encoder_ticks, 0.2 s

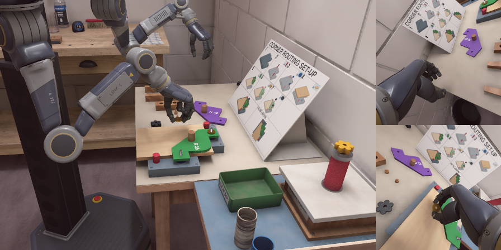R joints 20 28 -61 112 20 -87 14, 415 13 94, 0 0 -100, 79 61 0, 19, tips 15 29 124, 24 63 126, 6 62 125, -10 42 56, -22 42 51. L joints 100 50 -51 94 74 -96 -43, 344 505 152, 0 0 -100, -95 32 -1, 37, tips 15 -21 124, 21 -73 125, 4 -73 125, -13 -73 122, -28 -75 109. Torso joints 572. Base. Camera 707 -834 572, -26 83 -49, 95 30 2
2280,2372,1353,3321,2270,1060,2210,19,15,29,124,24,63,126,6,62,125,-10,42,56,-22,42,51,3187,2619,1464,3116,2888,957,1557,37,15,-21,124,21,-73,125,4,-73,125,-13,-73,122,-28,-75,109,572,0,0,2048

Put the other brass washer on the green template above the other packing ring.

2369,2386,1375,3333,2331,1038,2149,4,15,36,123,23,60,125,7,59,124,-10,42,56,-22,42,51,3187,2619,1464,3116,2887,957,1557,37,15,-21,124,21,-73,125,4,-73,125,-13,-73,122,-28,-75,109,572,0,0,2048
